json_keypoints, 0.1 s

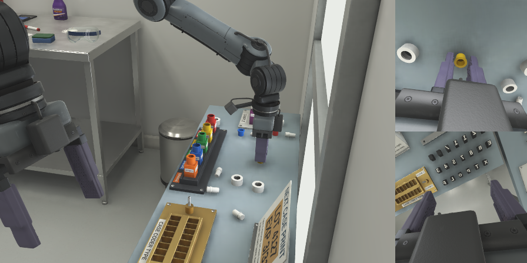R 380 -275 272, 34 0 -94, 0 -100 0, 94. L 399 371 26, 0 0 -100, 27 -96 0, 26. Base. Camera 713 -544 586, -43 78 -46, 87 49 1
{"right": {"points": [338.4, -274.0, 384.7, 379.6, -217.6, 271.8, 379.4, -331.6, 272.2]}, "left": {"points": [399.5, 371.2, 146.4, 405.5, 349.3, 26.4, 393.2, 393.1, 26.4]}, "base": [0.0, 0.0, 0.000]}

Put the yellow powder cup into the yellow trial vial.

{"right": {"points": [338.3, -273.8, 384.9, 379.5, -217.4, 271.9, 379.3, -331.4, 272.4]}, "left": {"points": [399.5, 371.2, 146.4, 404.2, 354.0, 26.4, 394.5, 388.4, 26.4]}, "base": [0.0, -0.1, 0.000]}
